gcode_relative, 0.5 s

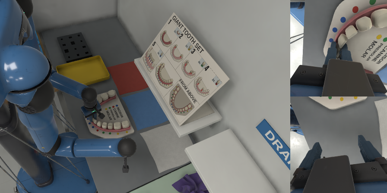R 339 -263 139, 2 36 -93, 100 -5 0, 94. L 268 0 54, 0 0 -100, 98 22 0, 15. Base. Camera 163 -695 1252, 30 50 -81, 92 -38 10

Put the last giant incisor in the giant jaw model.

T2 G91 G1 X0.0 Y0.0 Z0.0 A0.0 B0.0 C0.0 S30.0
